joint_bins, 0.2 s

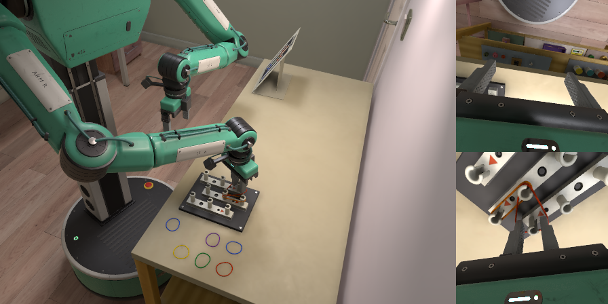R joints 58 4 -91 73 61 -73 -6, 547 95 847, 2 8 -100, -98 21 0, 25. L joints 22 35 -69 135 34 -106 98, 275 108 921, 0 -1 -100, -30 95 -1, 110. Torso joints 792. Base. Camera 941 -488 1632, -44 58 -68, 77 64 5

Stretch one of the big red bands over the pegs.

128 124 125 121 129 119 127 60 128 128 128 128 128 128 128 255 128 128 128 128
